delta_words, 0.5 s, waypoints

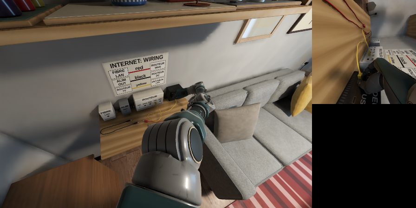R 159 635 649, -41 72 57, -85 -7 -52, 3, tips 22 36 123, 15 64 127, 7 45 63, -10 43 55, -22 42 51. Base. Head -75 48. Camera 690, 0 74 67, 100 0 0

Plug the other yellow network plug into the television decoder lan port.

R left 30 up 50 near 40 tipnear 8 cw 13 tipleft 5 open 15t491488501i499505499m500499508r500498507l501498506 B500500500
